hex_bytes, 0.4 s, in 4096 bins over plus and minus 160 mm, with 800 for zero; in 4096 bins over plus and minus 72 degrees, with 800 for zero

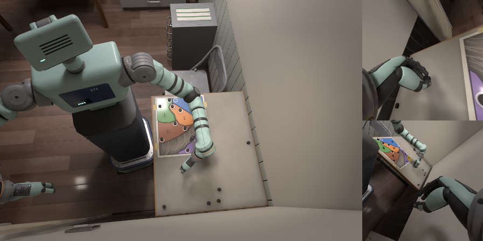R -437 778 40, 1 100 0, 100 -1 4, 15, tips 13 25 105, 18 53 105, 3 54 105. L 71 1077 165, 0 100 -2, 69 2 72, 12, tips 14 -28 104, 20 -53 105, 5 -52 105. Base. Camera 1137, 4 93 36, 100 -4 0

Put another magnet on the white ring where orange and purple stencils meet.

800800800800800800CF6800800800800800800800800800ADFC767EE800800800FFF80183380E7FB7E38028047EF803800800800
